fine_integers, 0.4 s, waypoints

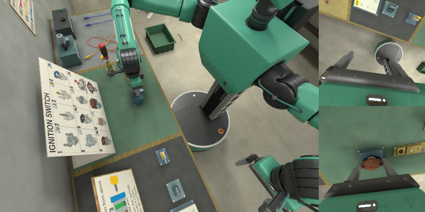R 509 -145 87, 0 0 -100, -12 -99 0, 65. L 372 422 255, 0 0 -100, 0 -100 0, 110. Base. Camera 631 279 765, -24 -37 -90, -87 49 3
50857,-14546,8683,31345,-1827,8,6483,37171,42235,25468,31401,12,-35,11000,0,0,0

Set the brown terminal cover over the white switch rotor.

50877,-14500,7797,31345,-1782,4,6290,37194,42247,25454,31408,13,-22,11000,-2,-22,1
